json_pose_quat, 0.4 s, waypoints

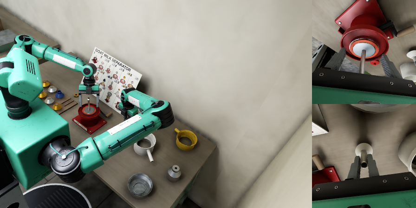R 592 -73 68, 0 -1 -100, 2 -100 1, 17. L 484 139 121, -29 -30 -91, 72 -69 0, 84. Base. Camera -201 -720 1171, 63 38 -67, 62 -77 15
{"right": {"position": [0.592, -0.073, 0.068], "rotation": [0.005, 1.000, 0.009, -0.001], "gripper": 0.017}, "left": {"position": [0.484, 0.139, 0.121], "rotation": [0.083, 0.899, 0.382, -0.199], "gripper": 0.084}, "base": [0.000, 0.000, 0.000]}

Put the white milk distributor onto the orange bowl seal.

{"right": {"position": [0.563, -0.022, 0.171], "rotation": [0.006, 1.000, 0.009, 0.000], "gripper": 0.011}, "left": {"position": [0.484, 0.214, 0.153], "rotation": [0.082, 0.899, 0.382, -0.199], "gripper": 0.070}}
